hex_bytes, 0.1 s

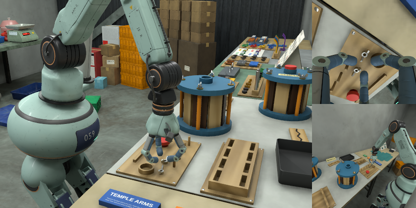R 18 463 820, -1 100 0, -94 -1 33, 31, tips 0 -24 133, 20 12 132, -20 12 132. Base. Camera 516, 0 33 94, 100 0 0

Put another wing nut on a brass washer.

80380E8257FF7FF81FC71800813801800800800800800800800800800
